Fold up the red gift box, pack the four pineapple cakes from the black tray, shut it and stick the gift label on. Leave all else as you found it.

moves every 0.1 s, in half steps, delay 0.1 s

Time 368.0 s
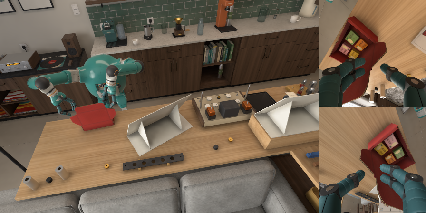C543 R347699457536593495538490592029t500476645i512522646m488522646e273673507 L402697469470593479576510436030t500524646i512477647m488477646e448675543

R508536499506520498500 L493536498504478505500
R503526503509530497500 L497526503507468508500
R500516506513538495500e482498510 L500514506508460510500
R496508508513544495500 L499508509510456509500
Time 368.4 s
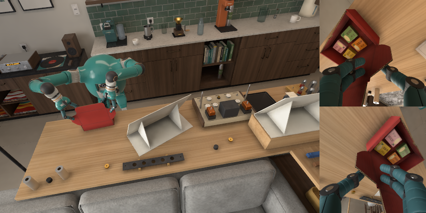C543 R349708457537593494554485583029t500476645i512522646m488522646e272676506 L400706468471593477587516452030t500524646i512477647m488477646e451679543

R497502510513548495500 L498502511510454509500
R498502511513548493500 L498502511508454512500
R500502513514546493500 L494502508508454512500
R504504511514546493500 L492504507510454511500t500500499
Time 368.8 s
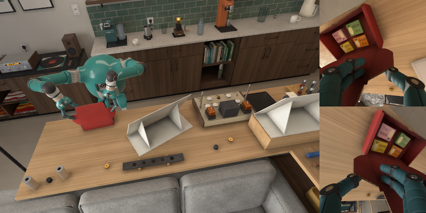C543 R349708459537592489578475558030t500475645i512522646m488524647e268675508 L400706470471592473596525485031t500524646i512477647m488475647e454678545

R511504513515544495500m500499500 L485504505510456511500m500502500
R517504513515538495500t500501500e503490503 L478504504510460511500
R524504513511524496500t500502500i500499500m500499500 L473504501507474508500t500499500
R529502511508512497500t500506499i500496499m500497499 L469504496504488505500
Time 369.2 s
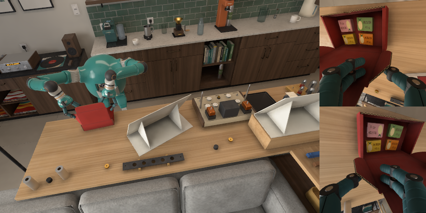C543 R351709461537592487590468530031t500474645i512522646m488522646e268673509 L397706471473592471593532516030t500526645i512477647m488480646e454677545

R531502510t500508498i500495499m500496499 L466504495503496503500m500497501
R526498508t500502500i500502500m500501500 L473500497501500502500t500496500
R497486503497494499500m500503501 L502488506498508501500
R466474499495484498500i500504501 L531474516494520500500t500495500
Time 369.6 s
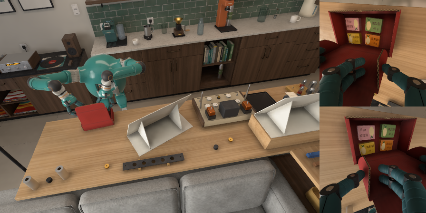C543 R355709463537592488591467525026t500476645i512519646m488520646e271673508 L392706471473592472592533519032t500527646i512477647m488477647e451677544

R452460496489466493500t500502500 L547458517486538503500t500495499
R453456493486450490500 L548454515479556507500
R460466489484442491500e480508509 L545470507474564509500t500499499
R467482484483440493500e491508503 L539488501470564511500t500502500
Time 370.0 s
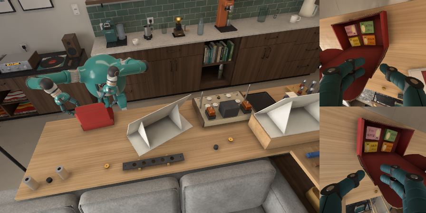C543 R347701463544590491581465548030t500476646i512523647m488523647e265674510 L400699474463588471593536491028t500522645i512477647m488477647e459677548

R471492485479438495500e497510497 L535496498469564513500
R471496485479438495500e502512493 L535500496467562514500
R471500485478436497500e509512488 L533506497463560515500
R478504485478436497500e514512486 L528512496460556518500
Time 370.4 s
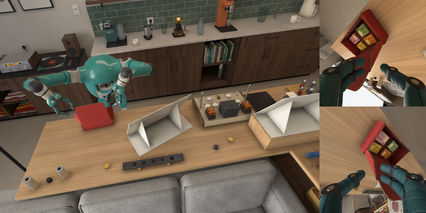C543 R340698459550586502544472586029t500476646i512523647m488523647e264677509 L408697474440576474570534437029t500524645i512477647m488477647e468688551

R485512486475438496500e512512487 L520522495454548527500
R492524488475440494500e509518488 L511534496451538536500
R504536492472442493500e504524488 L503540497451532541500
R515540495472446493500e506522487 L498542494451528541500
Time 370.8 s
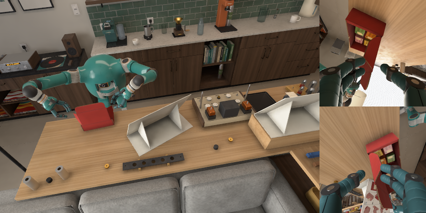C543 R337702456551585511499488599029t500476646i512523647m488523647e266681507 L412702473418552475539518410030t500524645i512477647m488477647e474706555

R532532499481464494500e512512487 L479536488461520533500
R544518505492482496500 L463528486475512524500
R548508510497494499500 L452516485487506511500
R546504509 L450508486495502504500
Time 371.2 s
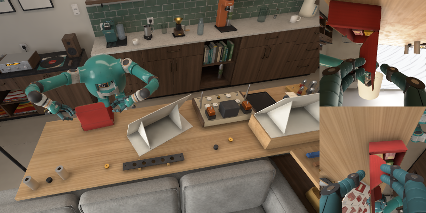C543 R343707457552585513476500597029t500476646i512523647m488523647e268683505 L408707471407528477525502403030t500524645i512477647m488477647e473718554

R541502509 L452502490
R537500508 L459502491
R523500505 L475500494
R509500501
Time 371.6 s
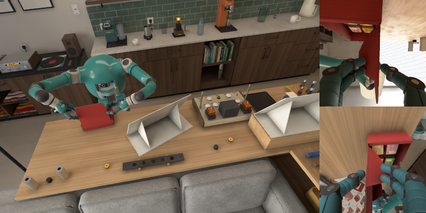C543 R352708459552585513476500597029t500476646i512523647m488523646e272683503 L398708469406525477524500403029t500524645i512477647m488477647e469720551

hold
hold
R504500499t500505500i500496500 L497502497t500496500i500504500
R505500496i500495500 L496502495i500505500
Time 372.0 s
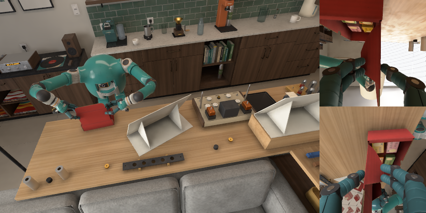C543 R353708459552585513476500597029t500476646i512523647m488523647e273683503 L397708468406526477524500403030t500524645i512477647m488477647e468720550

R507500495t500503500i500495500 L495500493t500496500i500505500
R508500497t500499500i500495500 L495500493t500501500i500505500m500501500
R508500497i500495500 L495500493i500505500
R507500495i500495500 L496500495t500496499i500503499m500504499
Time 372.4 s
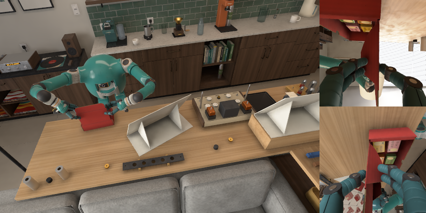C543 R354708458552585513476500597024t500478646i512516647m488524647e275683502 L396708467406526477524500403025t500522645i512483647m488477647e467719549

R505502496i500495500 L496500495t500493498i500503498m500505498
R505502496i500495500 L495500493i500502499m500504499
Ri500495500 Lt500494498i500504498m500504499
R502500499i500495500 Lt500495499i500505499
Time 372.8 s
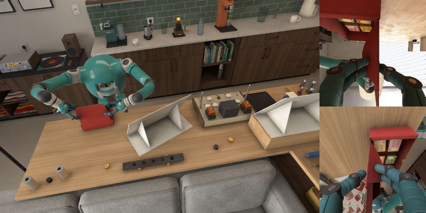C543 R355708458552585513476500597022t500478646i512512647m488524647e276683502 L396709466406526477524500403019t500518644i512484646m488480646e466719548

Ri500495500 Lt500495499i500506498m500504499
Ri500494500 Lt500494499m500505499
Rt500510497i500494497m500493498 Lt500493498i500507498m500505499
Rt500519493i500489494m500486496 Lt500493498i500508498m500505499
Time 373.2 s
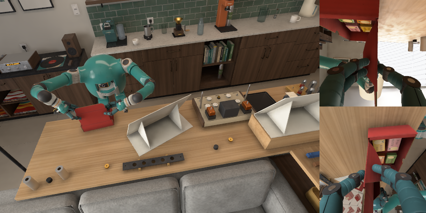C543 R355708458552585513476500597018t500479646i512506647m488523646e276683502 L395709466406526477524500403013t500515644i512486645m488483645e466719548

Rt500519492i500489493m500486495 Lt500493497i500508497m500506498
Rt500514494i500489494m500491497 Lt500492497i500509497m500507498
Rt500513495i500484493m500495499 Lt500492497i500509497m500507498
Rt500514494i500482491m500497500 Lt500492497i500509497m500507498
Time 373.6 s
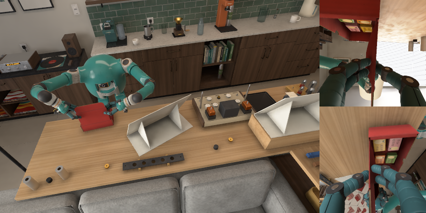C543 R355708458552585513476500597003t500488643i512505645m488511643e276683502 L395708466406526477524500403006t500511643i512490645m488487645e466719548

Rt500515494m500496500 Lt500492497i500509497m500506498
Rm500493498 Lt500492497i500510496m500506498
Rt500515493i500481490m500492497 Lt500491497i500511496m500507498
Rt500509496i500488494m500496498 Li500512496
Rt500502499i500498499m500500499 Lt500490496i500513495m500508497
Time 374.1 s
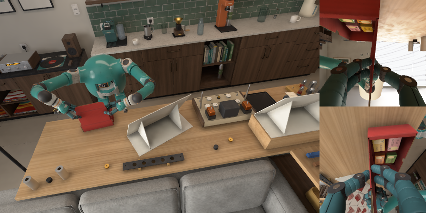C543 R356708458552585513476500597001t500489643i512504646m488509643e276683502 L395708466406526477524500403001t500508643i512491645m488489645e466719548

Rt500499500i500501500m500502500 Lt500488495i500514494m500509497
Rt500498500i500503500m500504501 Lt500487494i500515493m500510496
Rt500497499i500503499m500504500
Rt500494500i500509500m500507501 Lt500489495i500513494m500508497
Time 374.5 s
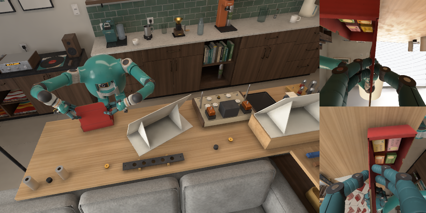C543 R355708458552585513476500597008t500485644i512507646m488513644e276683502 L395709466406526477524500403000t500508643i512492645m488490645e466719548

Rt500486501i500518501m500515502
Rt500486501i500517501m500517502
Rt500493501m500517502
Rm500512501
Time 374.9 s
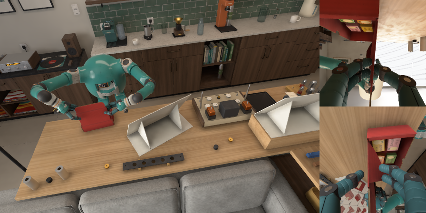C543 R355708458552585513476500597038t500472645i512524646m488530646e276683502 L396709466406526477524500403000t500509644i512492645m488490645e466719548

hold
hold
R499500498m500500501
R497498497500498500500m500498500
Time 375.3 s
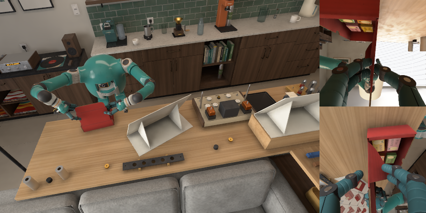C543 R355708457552585513476500597041t500473645i512526646m488537647e276683502 L396709466406526477524500403000t500509644i512492645m488490645e466719548

R495496498m500496500
R492494496500496500500m500495500
R492494496m500494500
R494496496500496500500m500494500
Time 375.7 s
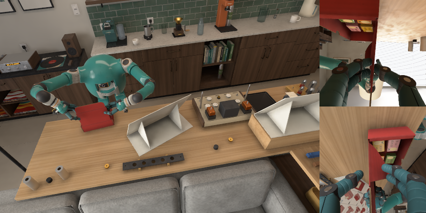C543 R354707457551585514474500597040t500473645i512526646m488534647e276683502 L395708466406526477524500403000t500509644i512492645m488490645e466719548

R492490494498498501500m500494499 L499500498503500501500t500487494i500514493
R482472491493502505500m500495499e497480510 L503500490511498502500t500485493i500516493m500510496
R474454488486508507500m500495499e494468513 L505502483518498504500
R471442483479512507500m500498500e491464516 L504502482521496505500t500489495i500514494m500508497
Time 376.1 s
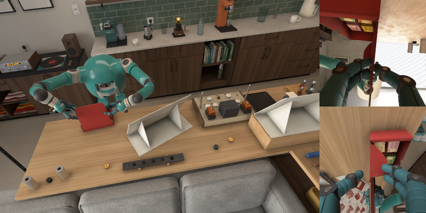C543 R351703455550586511474503597037t500473645i512526646m488529646e277681502 L396708465406526478525506403000t500508644i512492646m488490645e465719547

R475438471474514511500m500498500 L504502482521496505500i500513494
R485430450469518513500 L504504482521496505500
R506438434467520516500 L505504483520498503500
R531464421474516516500 L504508488516498503500
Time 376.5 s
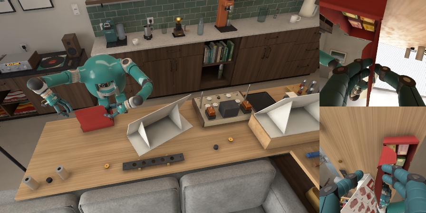C543 R347687444541590484486524596036t500473645i512526646m488526646e281671505 L397709461405525480526524406001t500509644i512493646m488489645e460716543

R560488430481510513500 L504510492509498501500
R587502469487506511500e589482494 L501514497t500486493i500514493m500511495
R603504508491502510500e573484502 L501516502t500484492i500516492m500513494
R611502524493500509500e572488506 Lt500482491i500518491m500515493
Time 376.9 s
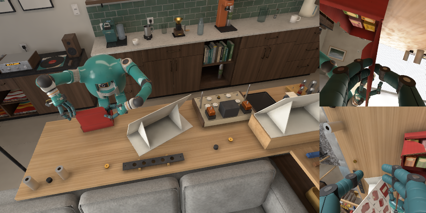C543 R361686436533590473488532594036t500473645i512526646m488526646e297668503 L397709460405524480526527407000t500508644i512493646m488489645e459715543

R609506527493500509500e577490507
R606506530494500508500e577490513 Lt500483491
R594506532496500506500i500502500
R577506536i500503501
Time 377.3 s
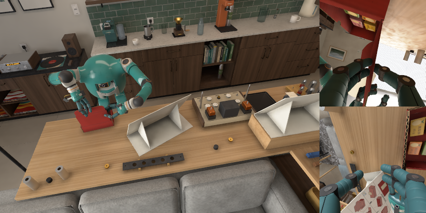C543 R383686443528591469486536592035t500473645i512523646m488526646e313665505 L397709460405524481526527407000t500508644i512493646m488489645e460716543

R551508537i500504501
R523504534504498501500i500506501
R502502529507498502500 Lt500484491m500518492
R495502527509498501500i500508501
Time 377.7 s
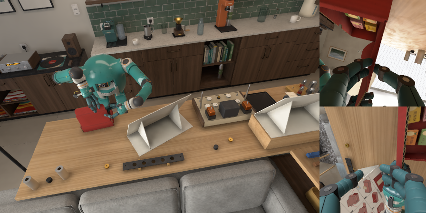C543 R391687451527592470484535593034t500473645i512522646m488526646e319664506 L397709461405524481525527407000t500507643i512493646m488487646e460716543

R493502528513498502500i500509501
R493506528516496503500i500510501
R492512526516496503500i500511502
R493520524516496503500
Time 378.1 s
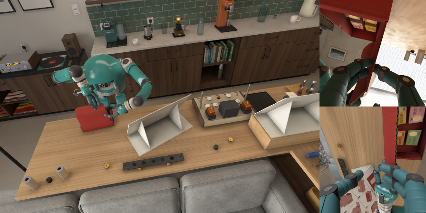C543 R390687456526594478482527595034t500473645i512523646m488526646e319664506 L397709461405524481525527407000t500507643i512493646m488487646e460716543

R493522522514496504500i500511502
R494526519511498502500
R495528517511498502500e485506495
R497532510511498502500i500511501
